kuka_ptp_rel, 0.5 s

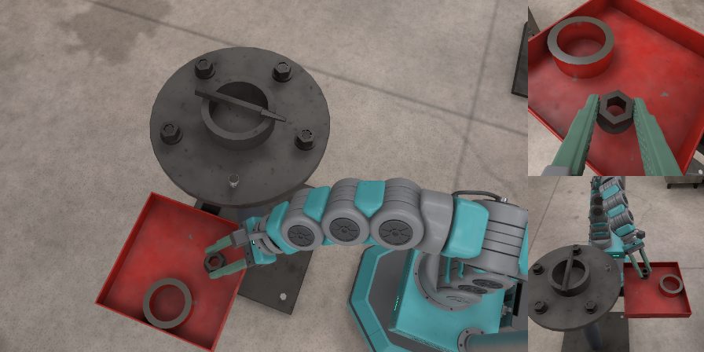R joints -6 0 -10 24 50 15 136, 589 239 825, 61 41 -68, 56 -83 0, 37. Torso joints 210. Camera 434 361 1666, 14 -36 -92, -93 -36 -1

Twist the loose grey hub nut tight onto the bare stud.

PTP_REL {A1 9.03, A2 -0.89, A3 5.00, A4 -1.85, A5 -6.03, A6 4.83, A7 -6.16}
GRIP(0.0)
